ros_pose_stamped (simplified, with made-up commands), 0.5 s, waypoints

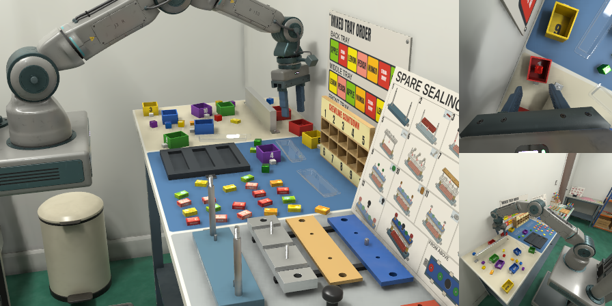R 735 93 56, 6 -9 -99, -86 -51 0, 55. Base. Camera 205 -1472 558, 20 91 -36, 97 -22 -3
pose: {position: {x: 0.7351, y: 0.0932, z: 0.0555}, orientation: {x: 0.866, y: -0.496, z: 0.047, w: 0.025}}
gripper: {position: 0.0546}
base: {forward: 0.0000, left: 0.0000, turn_left: 0.000}

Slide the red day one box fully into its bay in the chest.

pose: {position: {x: 0.7329, y: 0.1024, z: 0.0565}, orientation: {x: 0.790, y: -0.610, z: 0.050, w: 0.039}}
